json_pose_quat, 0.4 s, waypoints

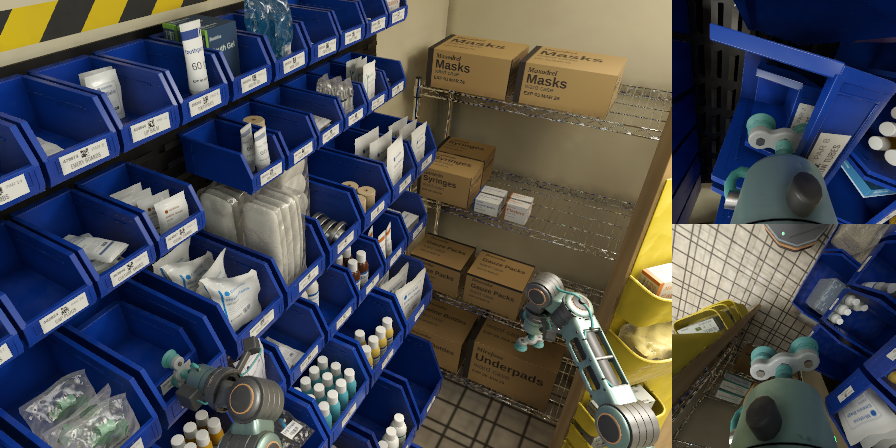R 554 -247 1203, 0 0 -100, 0 100 0, 40. L 399 598 1517, 69 70 -20, -13 -15 -98, 0. Camera -276 464 2235, 81 -19 -55, -23 -97 -1
{"right": {"position": [0.554, -0.247, 1.203], "rotation": [0.001, 0.000, 1.000, 0.000], "gripper": 0.040}, "left": {"position": [0.399, 0.598, 1.517], "rotation": [0.583, -0.719, 0.289, -0.244], "gripper": 0.000}}

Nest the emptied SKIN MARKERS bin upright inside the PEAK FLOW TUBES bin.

{"left": {"position": [0.401, 0.602, 1.523], "rotation": [0.607, -0.701, 0.279, -0.250]}}
